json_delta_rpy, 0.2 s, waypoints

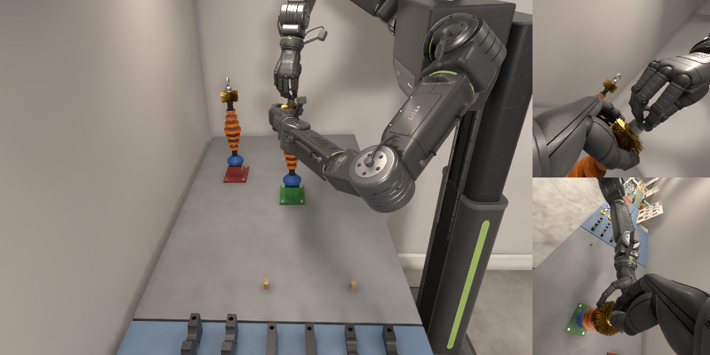R 404 -68 341, -7 -23 -97, 30 93 -24, 5, tips 13 29 104, 18 44 105, 3 48 105, -11 50 103, -23 43 92. L 416 -65 297, -43 -90 -9, -90 43 -1, 49, tips 12 -8 104, 18 -70 105, 4 -70 105, -10 -70 102, -24 -67 92. Base. Camera 412 975 663, 7 -87 -49, -100 -5 -4

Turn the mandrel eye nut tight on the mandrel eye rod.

{"right": {"position": {"x": 5.4, "y": 6.1, "z": 0.9}, "rotation": {"roll": 1.2, "pitch": -0.3, "yaw": -40.0}, "grip": 0.00, "thumb": {"thumb_x": 2.2, "thumb_y": 19.1, "thumb_z": -7.9}, "index": {"index_x": -1.3, "index_y": -8.1, "index_z": -3.9}, "middle": {"middle_x": 0.2, "middle_y": -6.7, "middle_z": -2.7}, "ring": {"ring_x": 0.6, "ring_y": -3.2, "ring_z": -1.2}, "little": {"little_x": 0.0, "little_y": 0.3, "little_z": -0.1}}, "left": {"position": {"x": 0.3, "y": 0.3, "z": -0.2}, "rotation": {"roll": 0.0, "pitch": 0.1, "yaw": 0.0}, "grip": 0.42, "thumb": {"thumb_x": 0.6, "thumb_y": -22.1, "thumb_z": -3.2}, "index": {"index_x": -0.8, "index_y": 12.2, "index_z": -0.9}, "middle": {"middle_x": 0.2, "middle_y": 6.2, "middle_z": -1.0}, "ring": {"ring_x": 0.6, "ring_y": 4.4, "ring_z": 0.0}, "little": {"little_x": 0.0, "little_y": 0.2, "little_z": 0.0}}, "base": {"forward": 0.0, "left": 0.1, "turn_left": 0.0}}
